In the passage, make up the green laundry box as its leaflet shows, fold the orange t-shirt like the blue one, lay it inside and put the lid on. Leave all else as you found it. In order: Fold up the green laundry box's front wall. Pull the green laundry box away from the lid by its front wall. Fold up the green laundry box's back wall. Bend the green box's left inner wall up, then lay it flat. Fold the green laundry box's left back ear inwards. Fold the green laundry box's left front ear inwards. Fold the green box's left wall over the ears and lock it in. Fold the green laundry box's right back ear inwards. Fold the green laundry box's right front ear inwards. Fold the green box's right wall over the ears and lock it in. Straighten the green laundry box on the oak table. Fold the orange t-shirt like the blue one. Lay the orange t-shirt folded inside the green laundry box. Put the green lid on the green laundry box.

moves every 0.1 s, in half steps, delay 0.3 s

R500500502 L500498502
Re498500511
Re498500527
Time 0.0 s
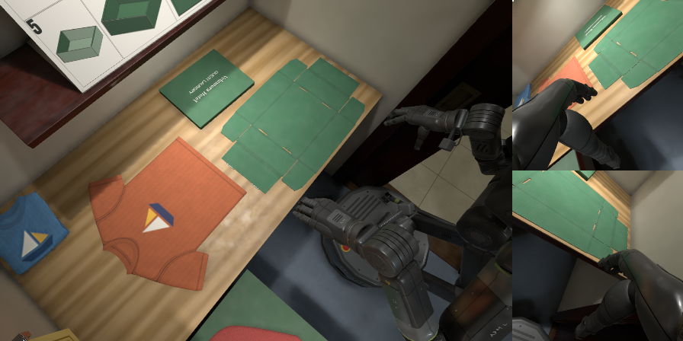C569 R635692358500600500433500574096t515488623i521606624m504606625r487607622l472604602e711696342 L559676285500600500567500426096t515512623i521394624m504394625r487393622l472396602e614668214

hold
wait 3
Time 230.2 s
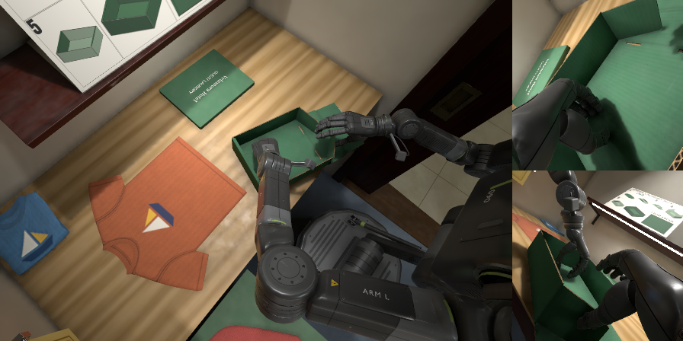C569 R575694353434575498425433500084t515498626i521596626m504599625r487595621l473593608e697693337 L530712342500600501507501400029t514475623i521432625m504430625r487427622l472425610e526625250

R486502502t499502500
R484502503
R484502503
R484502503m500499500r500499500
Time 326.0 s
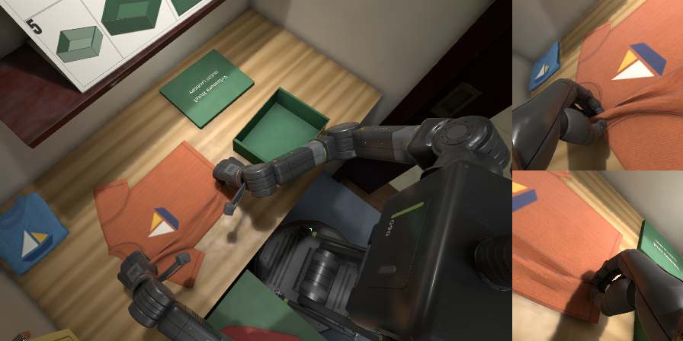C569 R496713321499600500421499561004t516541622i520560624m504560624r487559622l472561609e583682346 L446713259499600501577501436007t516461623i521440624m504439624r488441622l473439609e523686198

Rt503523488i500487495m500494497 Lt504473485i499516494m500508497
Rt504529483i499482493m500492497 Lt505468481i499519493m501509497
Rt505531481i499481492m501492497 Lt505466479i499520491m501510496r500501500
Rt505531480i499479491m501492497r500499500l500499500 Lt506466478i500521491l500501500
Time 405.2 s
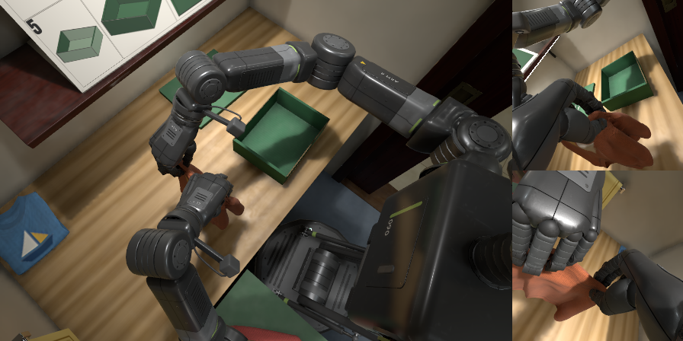C569 R475651311501600501434501425002t516542622i521559625m503558625r487553622l473554609e555624364 L497652293510597522461524411001t517458623i523441626m505442625r487447623l472446610e501667214

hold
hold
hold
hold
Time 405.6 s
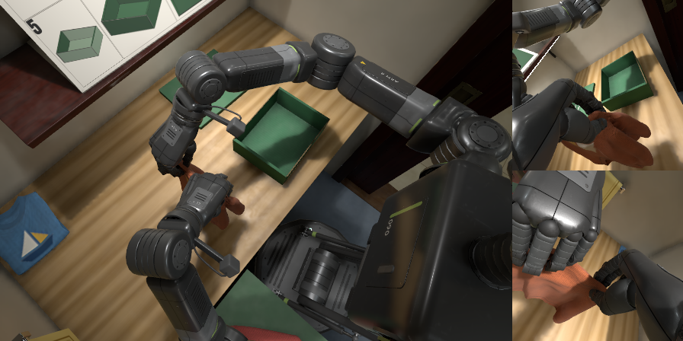C569 R475651311501600501434501425002t516542622i521559625m503558625r487553622l473554609e555624364 L497652293510597522461524411001t517458623i523441626m505442625r487447623l472446610e501667214

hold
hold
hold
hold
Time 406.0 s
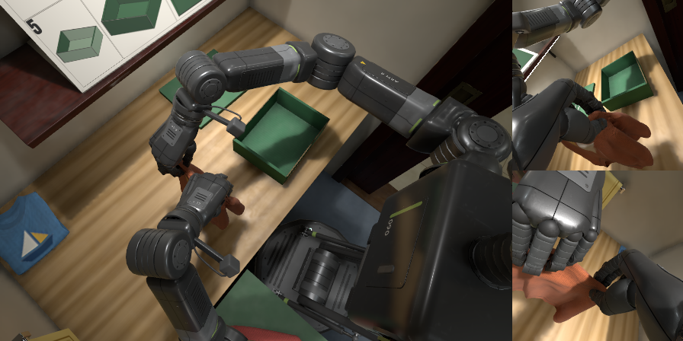C569 R475651311501600501434501425002t516542622i521559625m503558625r487553622l473554609e555624365 L497652293510597522461524411001t517458623i523441626m505442625r487447623l472446610e501667214

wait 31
R504498501 L504498501
R514500512 L514500512498500502500
R524504524498500502500e524504524 L524504524496500503500
R532506531e534508531 L532506531494500503500
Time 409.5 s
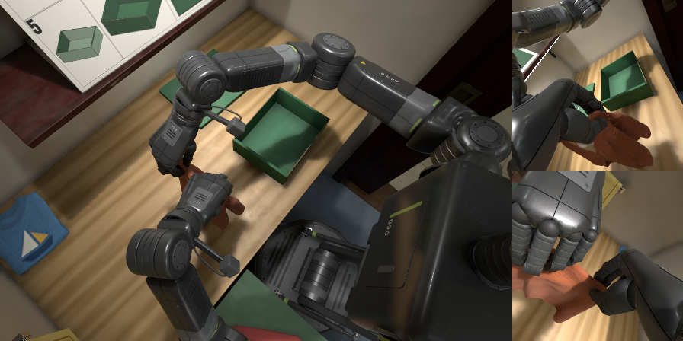C569 R475651311501600501434501425002t516542622i521559625m503558625r487553622l473554609e555624365 L497652293510597522461524411001t517458623i523441626m505442625r487447623l472446610e501667214

R532508533e533510529 L532506533
R532508531498500500500e533510527 L534506531496500503500
R530506531498500502500 L531506529496500503500
R531506529 L531504529496500503500e497494521
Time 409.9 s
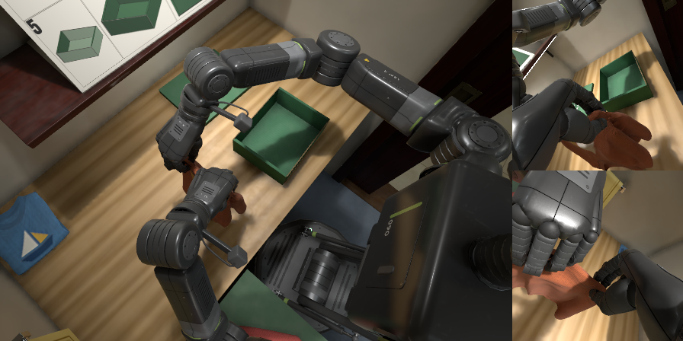C569 R479652315500600500434500425002t516542622i521559625m503558625r487553622l473554609e559625368 L501653296509598520461522410001t517458623i523441626m505442625r487447623l472446610e501667217

R531508529498500500500 L532506531496500503500e490486514
R531508529498500500500 L530506531496500503500e490484514
R529506530 L529506530496500503500e490482512
R531508529498500502500 L531506529496500503500e490480512
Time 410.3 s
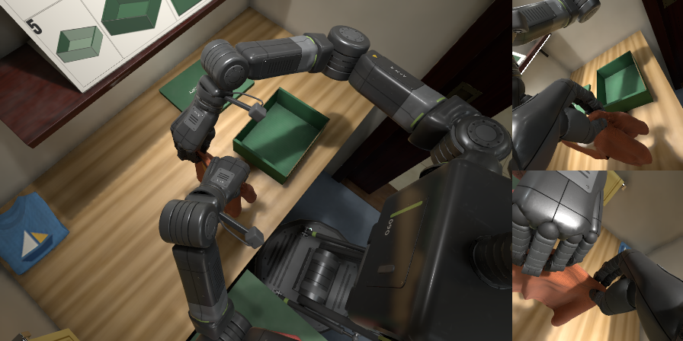C569 R485654321498600499434498425002t516542622i521559625m503558625r487553622l473554609e566627374 L507655303508598517461519410001t517458623i523442626m505442625r487447623l472446610e502667222

R531508529 L531506529496500503500e491482516
R531508529 L531508529496498503500e491482518
R531512529498500500500 L531512529494498503500e489478516
R531512529 L531512529494500503500e486472515
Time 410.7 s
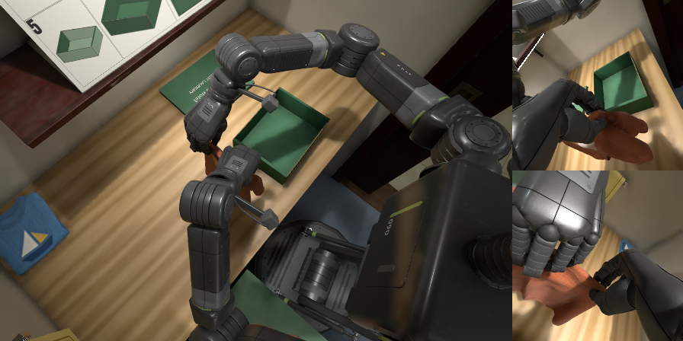C569 R491656327498600498434497425002t516542622i521559625m503559625r487553622l473554609e573629378 L512656309506599514460515409001t517458623i523442626m505442625r487447623l472446610e499663224

R531512529498500502500 L531512529e487472516
R531512529498500502500 L531512527496500501500e495482521
R531514529 L531512527494500501500
R531512529498500500500 L531512529494500503500
